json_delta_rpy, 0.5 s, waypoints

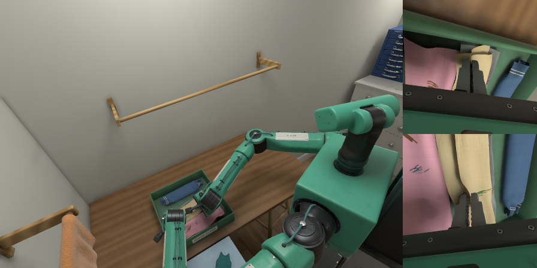R 538 266 828, 55 -7 -83, 83 -12 55, 6. L 564 422 826, 46 -8 -89, 87 -15 46, 2. Base. Camera 29 605 1730, 61 -52 -60, -71 -69 -13

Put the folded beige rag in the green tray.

{"right": {"position": {"x": -6.6, "y": -0.9, "z": 1.8}, "rotation": {"roll": 1.4, "pitch": 8.3, "yaw": -0.7}, "grip": 0.13}, "left": {"position": {"x": 0.0, "y": -0.2, "z": 0.1}, "grip": 0.03}}
